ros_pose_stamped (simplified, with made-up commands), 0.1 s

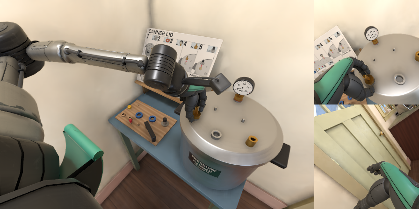R 365 -451 282, 96 22 -16, 23 -97 6, 96, tips 15 -12 123, 21 106 124, 4 106 125, -13 107 122, -28 104 102. L 407 158 285, 0 -14 -99, -100 -4 0, 36, tips 15 -21 125, 24 -72 125, 6 -72 125, -10 -40 66, -21 -39 59. Base. Head 38 38. Camera 121 53 602, 54 48 -69, 61 -79 -7
right_pose: {position: {x: 0.3645, y: -0.4515, z: 0.2821}, orientation: {x: -0.755, y: -0.108, z: -0.644, w: 0.051}}
right_gripper: {position: 0.0960}
right_thumb: {thumb_x: 0.0149, thumb_y: -0.0120, thumb_z: 0.1231}
right_index: {index_x: 0.0211, index_y: 0.1056, index_z: 0.1242}
right_middle: {middle_x: 0.0039, middle_y: 0.1063, middle_z: 0.1253}
right_ring: {ring_x: -0.0125, ring_y: 0.1067, ring_z: 0.1216}
right_little: {little_x: -0.0281, little_y: 0.1044, little_z: 0.1022}
left_pose: {position: {x: 0.4073, y: 0.1577, z: 0.2848}, orientation: {x: 0.719, y: -0.692, z: 0.051, w: 0.050}}
left_gripper: {position: 0.0355}
left_thumb: {thumb_x: 0.0150, thumb_y: -0.0213, thumb_z: 0.1245}
left_index: {index_x: 0.0239, index_y: -0.0720, index_z: 0.1253}
left_middle: {middle_x: 0.0060, middle_y: -0.0716, middle_z: 0.1249}
left_ring: {ring_x: -0.0098, ring_y: -0.0401, ring_z: 0.0661}
left_little: {little_x: -0.0215, little_y: -0.0395, little_z: 0.0591}
base: {forward: 0.0000, left: 0.0000, turn_left: 0.000}
head: {pan: 0.659, tilt: 0.661}

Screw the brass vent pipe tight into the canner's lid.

right_pose: {position: {x: 0.3648, y: -0.4518, z: 0.2821}, orientation: {x: -0.755, y: -0.108, z: -0.644, w: 0.052}}
left_pose: {position: {x: 0.4085, y: 0.1568, z: 0.2848}, orientation: {x: 0.863, y: -0.501, z: 0.056, w: 0.037}}
left_gripper: {position: 0.0358}
left_thumb: {thumb_x: 0.0152, thumb_y: -0.0207, thumb_z: 0.1246}
left_index: {index_x: 0.0239, index_y: -0.0712, index_z: 0.1253}
left_middle: {middle_x: 0.0060, middle_y: -0.0714, middle_z: 0.1248}
left_ring: {ring_x: -0.0098, ring_y: -0.0401, ring_z: 0.0660}
left_little: {little_x: -0.0213, little_y: -0.0395, little_z: 0.0588}
base: {forward: 0.0001, left: 0.0000, turn_left: 0.000}
